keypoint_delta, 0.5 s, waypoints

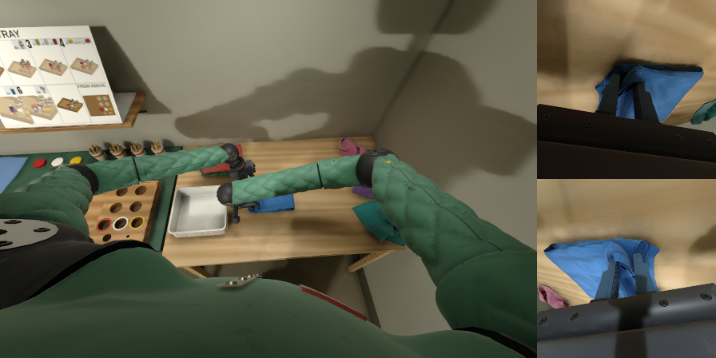R -61 863 416, 41 89 20, -91 42 -1, 20. L -74 863 545, 45 89 -13, 89 -43 16, 20. Base. Camera 1678, 0 84 55, 100 0 0

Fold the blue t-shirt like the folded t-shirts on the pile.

R477491497505499500496503500 L477491497500499500500499500 B500500500
